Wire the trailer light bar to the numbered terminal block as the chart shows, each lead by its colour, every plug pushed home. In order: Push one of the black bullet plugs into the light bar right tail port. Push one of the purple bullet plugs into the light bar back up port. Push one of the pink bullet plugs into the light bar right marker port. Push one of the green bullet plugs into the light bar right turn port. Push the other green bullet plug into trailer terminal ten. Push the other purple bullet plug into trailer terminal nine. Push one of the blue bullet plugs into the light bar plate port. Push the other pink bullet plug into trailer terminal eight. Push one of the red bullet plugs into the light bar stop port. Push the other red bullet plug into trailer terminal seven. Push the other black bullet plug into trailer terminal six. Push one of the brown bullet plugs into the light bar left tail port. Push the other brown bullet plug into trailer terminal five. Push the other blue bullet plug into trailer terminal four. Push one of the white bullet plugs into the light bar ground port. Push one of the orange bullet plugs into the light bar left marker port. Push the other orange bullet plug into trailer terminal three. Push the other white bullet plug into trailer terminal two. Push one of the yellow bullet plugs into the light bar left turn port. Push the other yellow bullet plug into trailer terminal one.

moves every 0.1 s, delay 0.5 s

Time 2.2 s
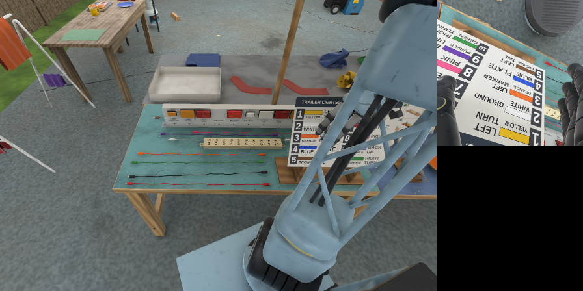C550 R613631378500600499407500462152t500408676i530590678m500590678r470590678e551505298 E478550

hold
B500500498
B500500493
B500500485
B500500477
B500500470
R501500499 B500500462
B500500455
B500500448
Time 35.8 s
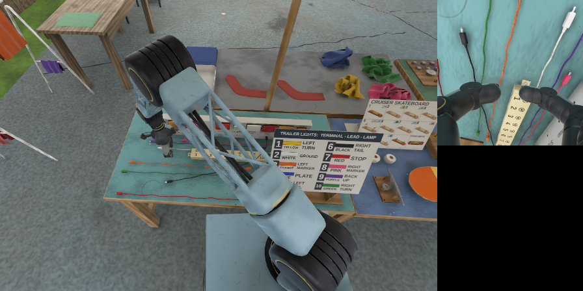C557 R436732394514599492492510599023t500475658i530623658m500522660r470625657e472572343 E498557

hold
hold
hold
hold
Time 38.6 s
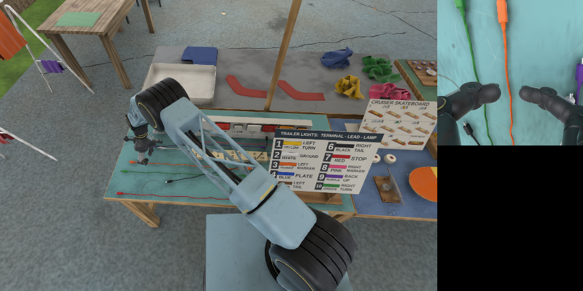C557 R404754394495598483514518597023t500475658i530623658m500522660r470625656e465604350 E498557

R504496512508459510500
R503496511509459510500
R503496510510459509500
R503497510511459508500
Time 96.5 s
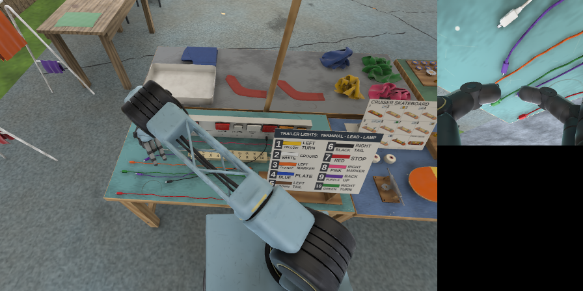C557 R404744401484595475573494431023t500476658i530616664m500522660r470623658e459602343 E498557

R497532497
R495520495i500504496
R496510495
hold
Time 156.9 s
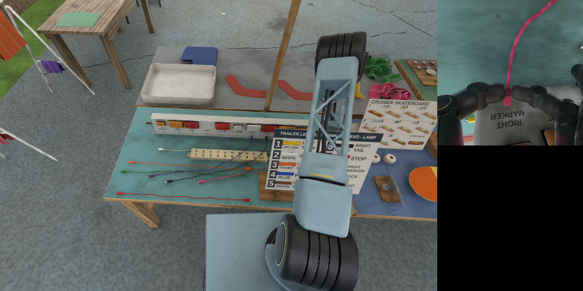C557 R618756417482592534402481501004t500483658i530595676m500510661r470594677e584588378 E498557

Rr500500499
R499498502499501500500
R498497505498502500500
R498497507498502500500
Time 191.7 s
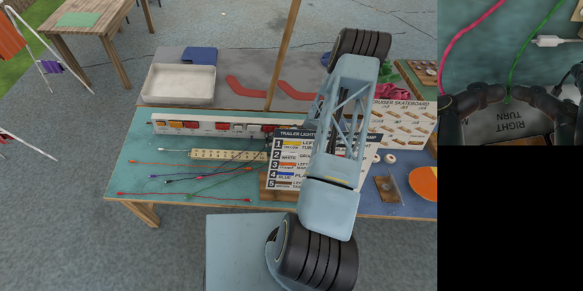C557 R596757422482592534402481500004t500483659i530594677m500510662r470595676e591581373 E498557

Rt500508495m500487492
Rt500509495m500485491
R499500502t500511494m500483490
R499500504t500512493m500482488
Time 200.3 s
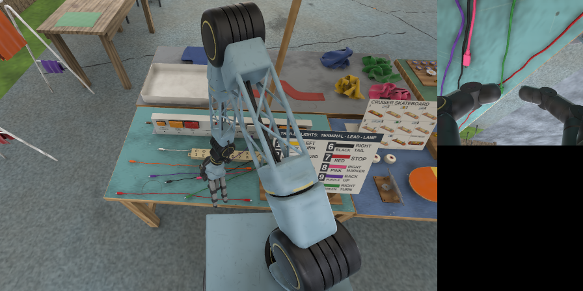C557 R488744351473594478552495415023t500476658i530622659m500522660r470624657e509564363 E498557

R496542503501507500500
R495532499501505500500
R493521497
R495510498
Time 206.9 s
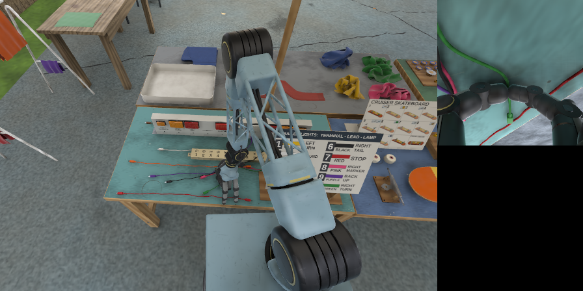C557 R505764358476594477544490411000t500486658i530611667m500505661r470595676e519583376 E498557

Ri500492505
Ri500492505
Ri500494503m500490494
Rt500502498i500499500m500497496r500509496
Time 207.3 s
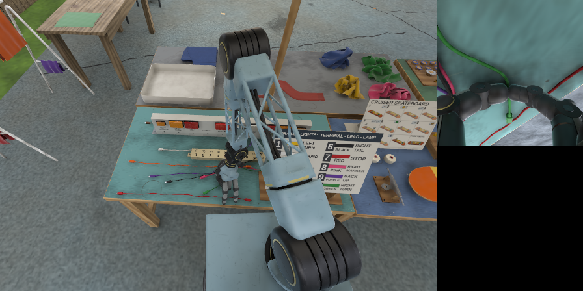C557 R505764357476594477544489411000t500486658i530609669m500505661r470595676e518583376 E498557

Rt500494499i500510493m500509498r500517491
Rt500490500i500512492m500516499r500522487
Rt500489501i500512492m500516501r500516489
Rt500493501i500511491r500514489
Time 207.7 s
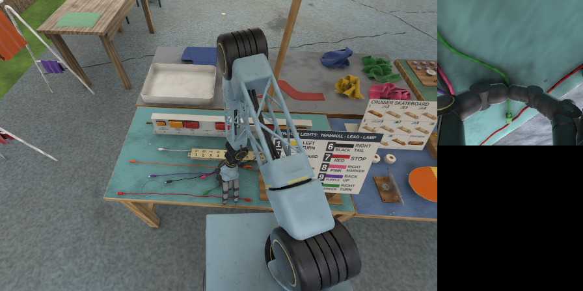C557 R506764357477594476544488411000t500486658i530607670m500505661r470595676e517583375 E498557

Rm500504500
Ri500503497m500501500r500506495
Ri500504496
hold
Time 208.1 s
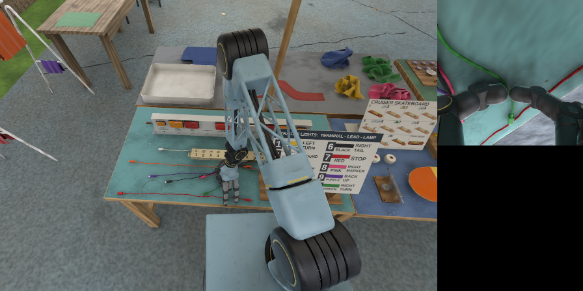C557 R506764357476594476544488411006t500483657i530614665m500512659r470610668e518583375 E498557

hold
hold
R497490503i500503497
R493479505500499500500
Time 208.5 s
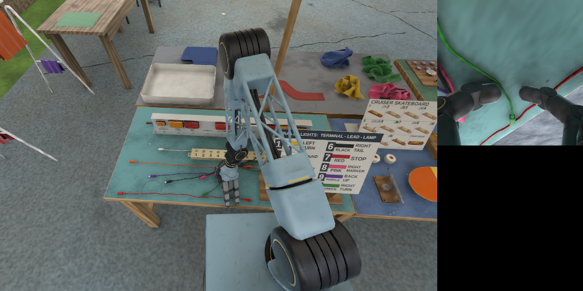C557 R505764357476594477544489411023t500476658i530622660m500522660r470624658e518583376 E498557

R482467497502492503500
R472463484504485505500
R467465475503487504500i500503497
R469472475
R479485483
Ri500503497
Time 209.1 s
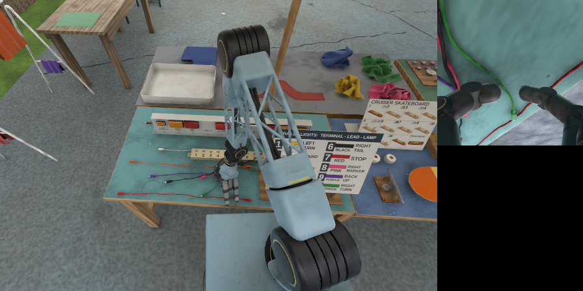C557 R504760358476594477544489411023t500475658i530621660m500522660r470625657e517579373 E498557

R500500499500499501500
R501500500i500503497
Ri500503497
Ri500503497
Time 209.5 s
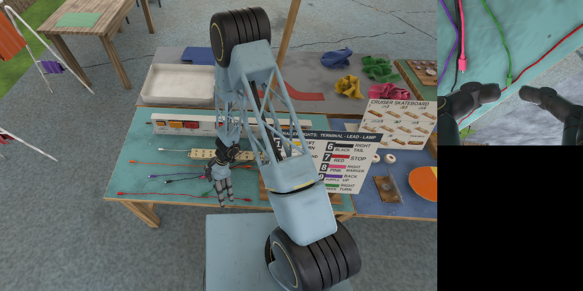C557 R493747351475594477557495418023t500475658i530620661m500522660r470625657e513566366 E498557

R500509499i500503497e497509504
R499524497e500524514
R498537495i500505496e505538522
R498541496499500500500e507543523
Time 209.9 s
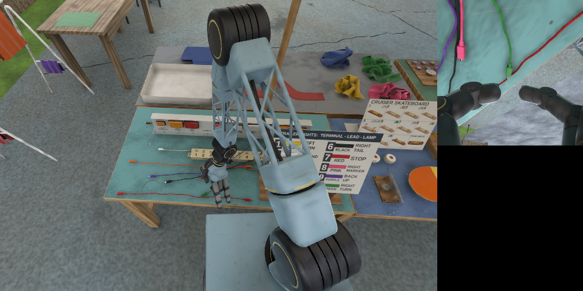C557 R491745349475594477558495419023t500475658i530618662m500522660r470625657e513565365 E498557

R498535495i500505496
R494525494i500505496
R494514495i500504496
R497505498501500500500
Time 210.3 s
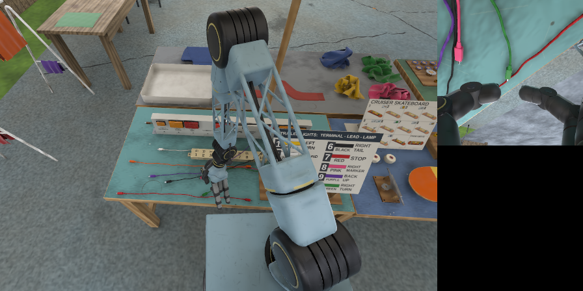C557 R490749349475594477558495419023t500475658i530616665m500522660r470625657e512569367 E498557

Ri500504496
hold
hold
R499502500
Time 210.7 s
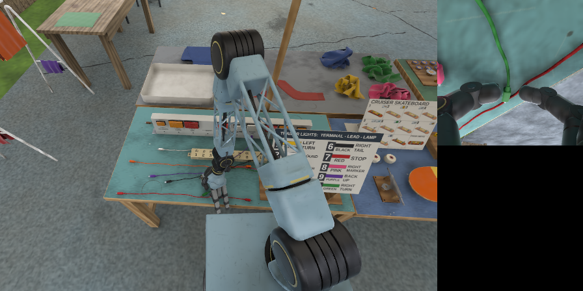C557 R489763346475594475558494419023t500475658i530621660m500522660r470625657e513583374 E498557

hold
R499502499
Rm500500501
hold
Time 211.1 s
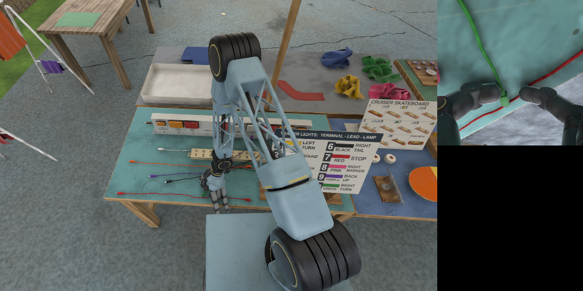C557 R488764346475594476558495419023t500476657i530621660m500522660r470625657e512584374 E498557

R499503499t500499501
Rt500503501i500504497m500497501
Rt500504501m500496501
R499502499
Rt500504500m500501500
Rt500503500
Rt500503500
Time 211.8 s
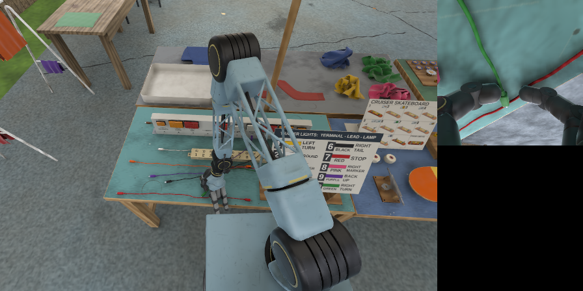C557 R488764346475594476558495419022t500476657i530621660m500522659r470625657e512584374 E498557

Rt500503501m500501501
Rm500501501
Rt500503501
hold
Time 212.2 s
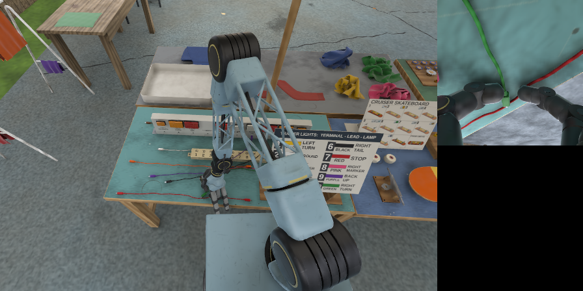C557 R488764345475594476558495419017t500480657i530625657m500521659r470625657e512584374 E498557

Rt500503500
hold
Rt500502500
Rt500502500
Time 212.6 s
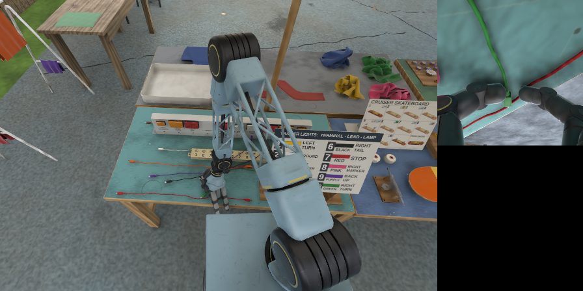C557 R488764346475594476558495419015t500483657i530625657m500522659r470625657e512584374 E498557

Rt500502501
Rt500502501
Rt500502500
Rt500502500
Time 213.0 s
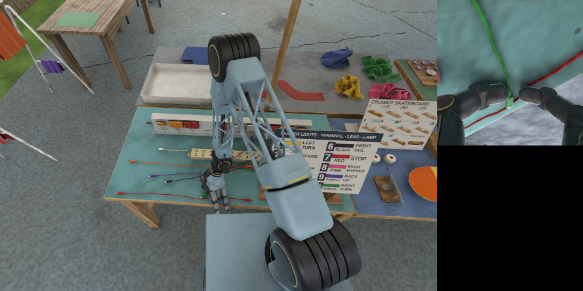C557 R488764346475594476558495419013t500486657i530625657m500522659r470625657e511584374 E498557

Rt500502500
hold
Rt500502500
hold
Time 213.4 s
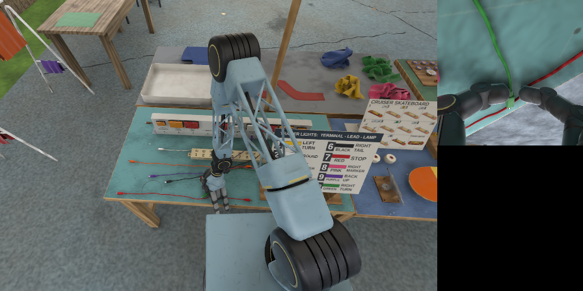C557 R488764346475594476558495419011t500488657i530625657m500522659r470625657e512584374 E498557

Rt500502501
Rt500502501
Rt500502501
Rt500502500
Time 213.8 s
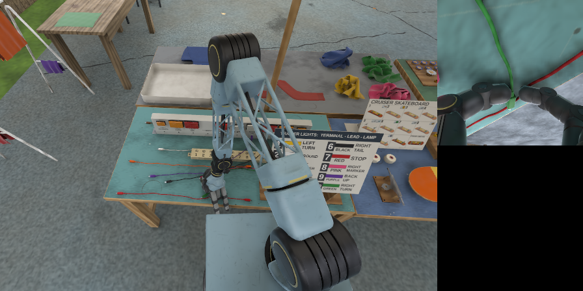C557 R488764345475594476558495419009t500489657i530625657m500521659r470625657e512584374 E498557

Rt500502500
Rt500503500
hold
Rt500499500i500499501m500497500r500498501
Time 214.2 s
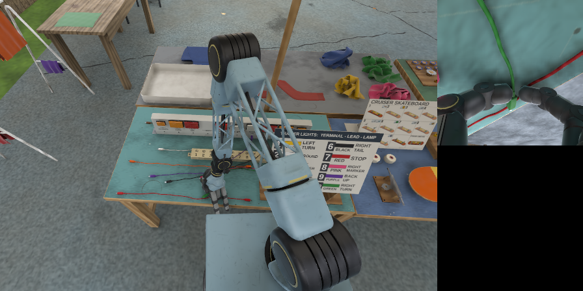C557 R488764345475594476558495419006t500491657i530625657m500521659r470625657e512584374 E498557

Rt500502498i500494505m500492498r500495504
Rt500505496i500493506m500487495r500493506
Rt500506495i500493506m500487494r500492506
R499501501t500507496i500492506m500488495r500492506
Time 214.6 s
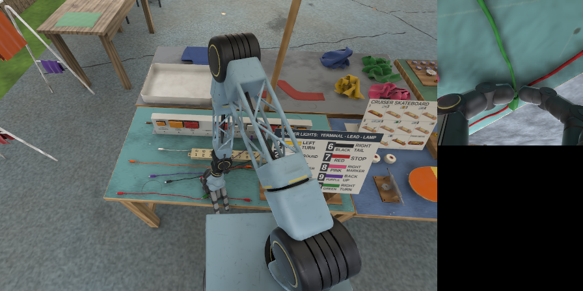C557 R488764345475594476558495419004t500494657i530625657m500521659r470625657e512585374 E498557

R499502501i500492506r500492506
Ri500492506r500492505
R498502500i500492505r500492505
Ri500492505m500488495r500492505
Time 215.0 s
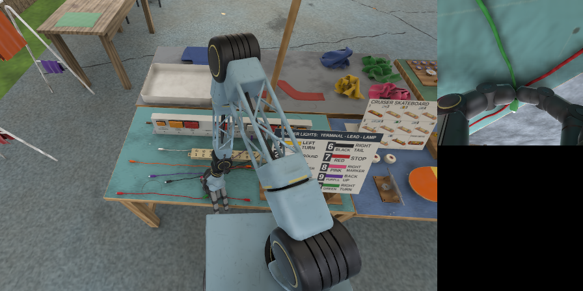C557 R488765345475594476558495419000t500495656i530619661m500518658r470619661e512585374 E498557

Rr500492505
Ri500493504r500492505
Ri500493504r500493504
hold
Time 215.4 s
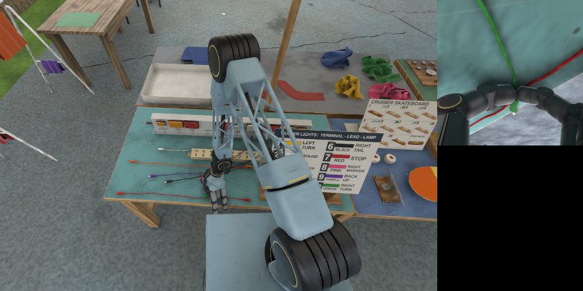C557 R488765345475594476558495419000t500495656i530611668m500518658r470609669e511585374 E498557

Ri500493504
hold
hold
R499491500
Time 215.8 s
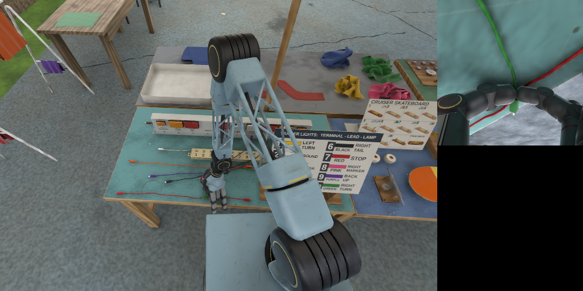C557 R488765345475594476558494419000t500495656i530607670m500517658r470600674e511585374 E498557

R499483503
R499486512501499501500t500507496i500494503m500488495
R501498519
R501511516i500496502m500487494
R500517508
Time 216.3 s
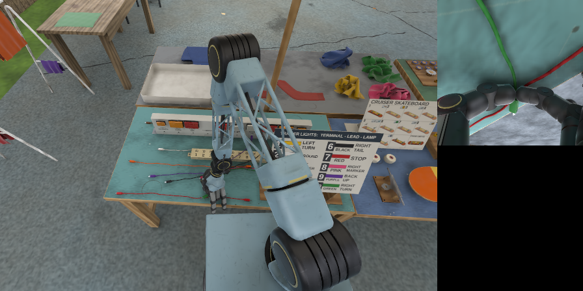C557 R488765345475594476558494419000t500495656i530607671m500517658r470597676e511585374 E498557

R500515502501499501500
Rt500508495i500491505
R501508505i500492505
Ri500492505
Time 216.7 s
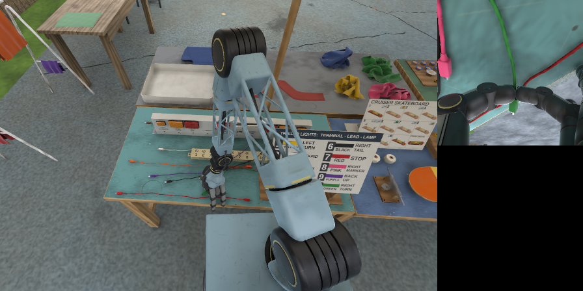C557 R488761349475594476558495419000t500495657i530601674m500517659r470597676e514581374 E498557

Ri500492506
Ri500494504
Rt500502497i500495504m500490496r500506497
Rt500491500i500501500m500498499r500515491
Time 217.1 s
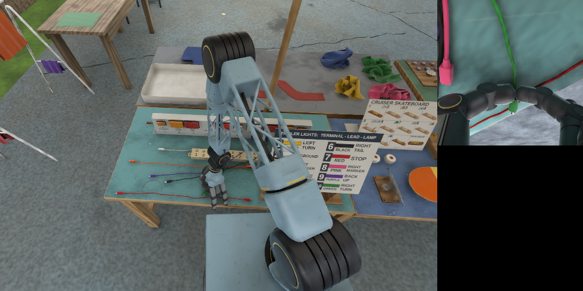C557 R488764350479594475563493423000t500495657i530615665m500517659r470597676e508583372 E498557

Rt500484502i500505496m500505501r500524484
Rt500482503i500504496m500507502r500520486
Rt500480504m500507502r500514489
Rt500481504i500503497m500505502
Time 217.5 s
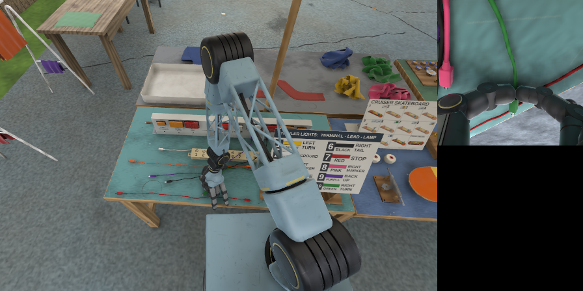C557 R488765350480595475564493423000t500495657i530619661m500517659r470597676e507584372 E498557

Rt500484503m500504501
Rt500488503i500503497m500503501
Rt500491503i500498501
Rt500493504i500498501
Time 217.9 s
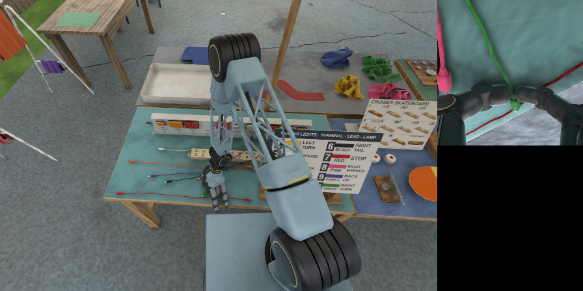C557 R488765350477594475559493419008t500487655i530623659m500519659r470618663e512584375 E498557

Rt500501502i500501499m500498499
Rt500508500i500498502m500492497r500495505
Rt500512498i500494505m500486494r500493506
Rt500511497i500490508m500487494r500493506
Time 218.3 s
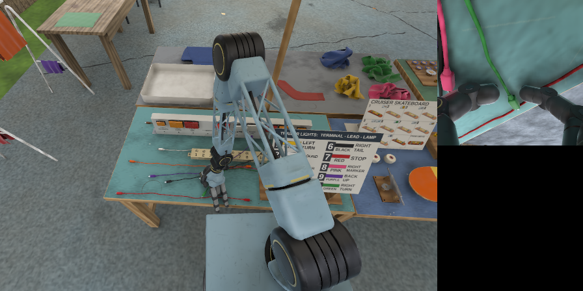C557 R488765350475594476558495419026t500473656i530624657m500523660r470624657e515585375 E498557

Rt500499502i500504496m500506503r500504496
R499501502i500505496
R499494503
R500483503t500495503i500503497
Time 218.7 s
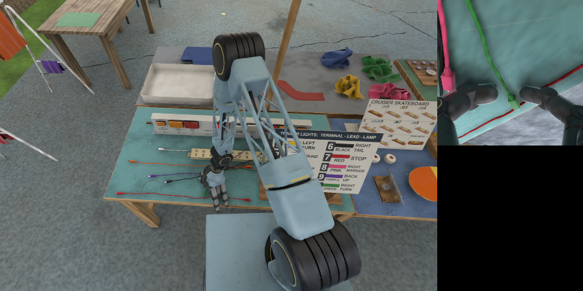C557 R488765351475594476558495419025t500473656i530624658m500521659r470624658e515584375 E498557

R502470502i500499500
R504461502i500498501
R507460504i500499501
R509464506
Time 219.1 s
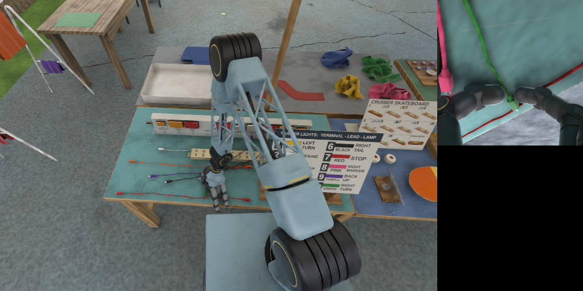C557 R488765350476594475559493419014t500480655i530624658m500518659r470622659e513584375 E498557

R507477504
R503490501500499500500t500501500
hold
hold
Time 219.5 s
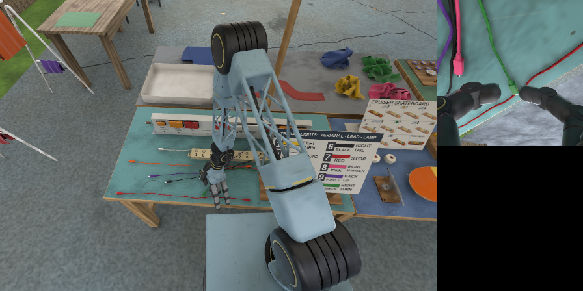C557 R489755351475594477559496419023t500476658i530625657m500522660r470625657e514574371 E498557

hold
R498510498500493500500
R495520496500486500500
R493526494499482500500
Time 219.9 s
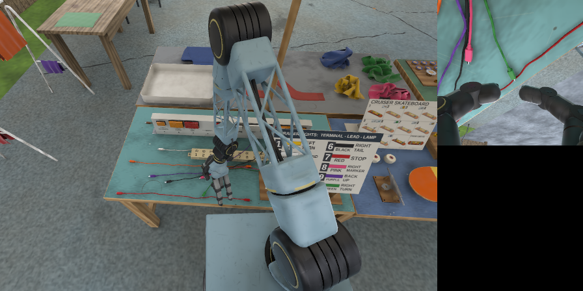C557 R491744353474594477559496419023t500475658i530625656m500522660r470625657e513564365 E498557

R492525494500482499500
R493524493500482499500
R493524494500482499500
R494522496500482500500
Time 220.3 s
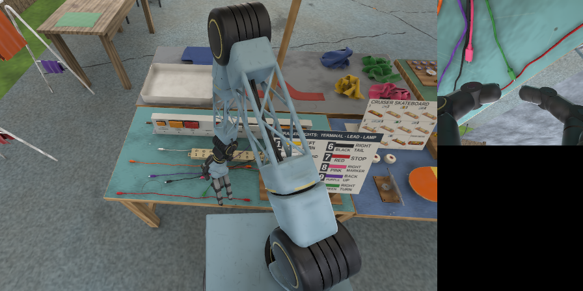C557 R491745353475594476561496421023t500476658i530625657m500522660r470625657e512565365 E498557

R496519497500484500500
R496514496500490500500
R496511495
R497506497501499500500
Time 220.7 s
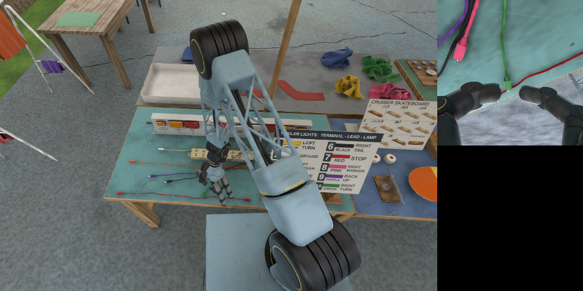C557 R488756350482594470579495439023t500476658i530625657m500522660r470625657e500575365 E498557

hold
Rt500499501
Ri500499501
Rt500498502
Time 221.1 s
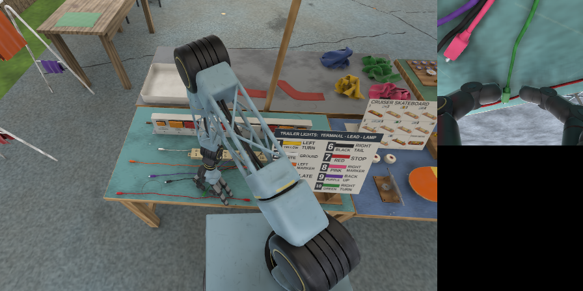C557 R486763348489593466590495457023t500476658i530625657m500522660r470625657e491583364 E498557

hold
R500502498
R499503498i500498501
Rt500497503i500498502
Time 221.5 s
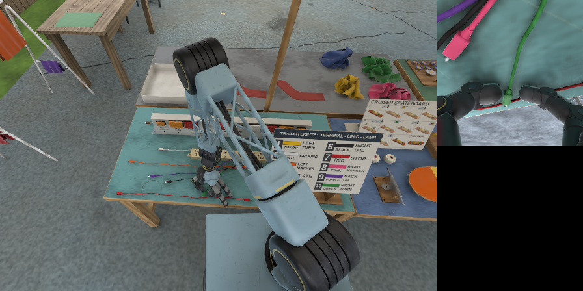C557 R486765348489594467591496458022t500477657i530625656m500522660r470625657e491584364 E498557

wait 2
Rt500501502i500499501m500496500
Rt500503501m500495500
Rt500503501m500495500
Rt500503501m500495500
R501503498i500499501m500495500
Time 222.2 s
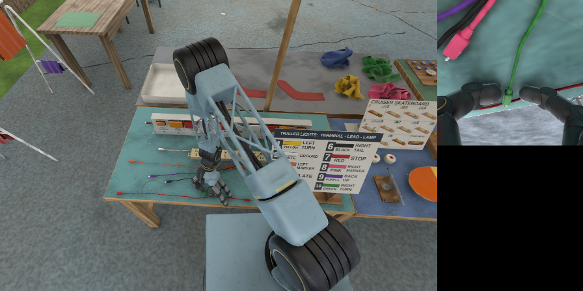C557 R485765348489594467591496458022t500477657i530625656m500522660r470625657e491584364 E498557

Rt500502501m500495500
R501504497t500503501m500495500
Rm500495500
Rt500503501m500495500
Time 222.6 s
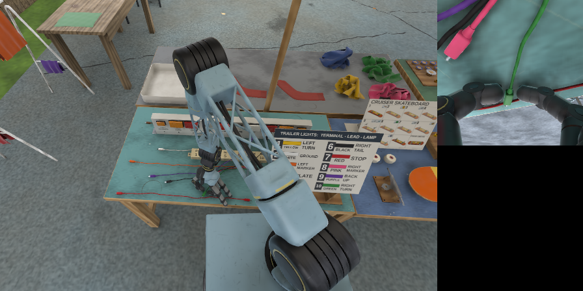C557 R485765348489594467591496458015t500479657i530626656m500518660r470625657e491584364 E498557

Rt500499501m500499500
Rt500503499i500497503m500494497r500497503
Rt500506497i500493506m500488493r500494505
Rt500509496i500490508m500485491r500493506
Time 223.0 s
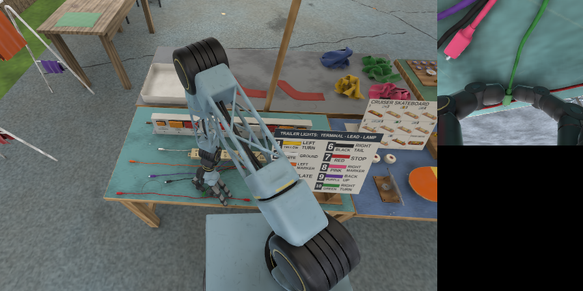C557 R485765348489594467591496458008t500481657i530626656m500513660r470625657e491584364 E498557

Ri500491508r500492506
Ri500493506r500492506
R500504499i500493506r500492506
Ri500490508r500492505
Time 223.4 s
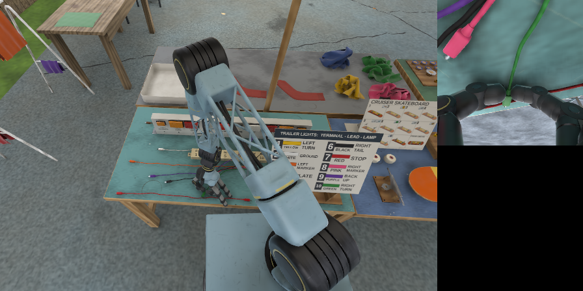C557 R485765348490594467591496458005t500482656i530626656m500511660r470624657e491584364 E498557

Ri500488509r500492505
Ri500488510r500492505
R500498500500500501500i500487510r500492505
R499488501501501502500r500492504
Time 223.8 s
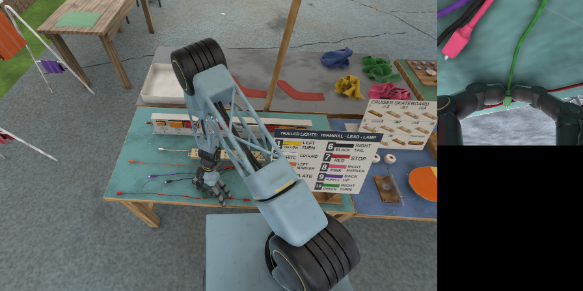C557 R485765348490594467591495458005t500482656i530624658m500511660r470615664e489584363 E498557

R499476502503501503500t500509496r500492504
R504462511509501501500t500508496i500493505m500487493r500494503
R508451520514501498500t500505498i500494504m500491496r500494503
R511446528519501495500i500496502m500492496r500497501
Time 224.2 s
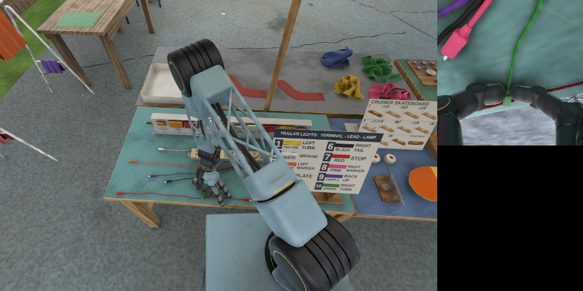C557 R486765347492594467591493458005t500482657i530620661m500511660r470606670e487584362 E498557

R514446532522502492500i500500499m500491495
R520449536525503490500t500507496i500500499m500489493r500501500
R525452539527504489500t500508496i500496502m500487492
R532457541528505487500t500509495i500492504m500486491e507468474
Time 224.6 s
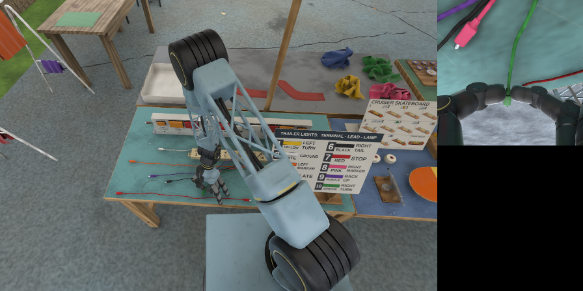C557 R486756349491595472591496458004t500483657i530609670m500510660r470597675e490575359 E498557

R537462543529506486500m500485491e499480478
R541470541528506485500i500495502e492494488
R548478540528507484500i500496502
R556489537526507483500
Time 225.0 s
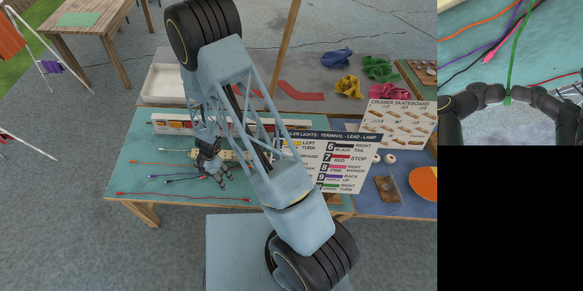C557 R492735362499600501589501455004t500482658i530605671m500510660r470594677e495551346 E498557

R560500532524507483500
R559510525521507483500
R557515521518506484500e471560528
R554520517515505486500
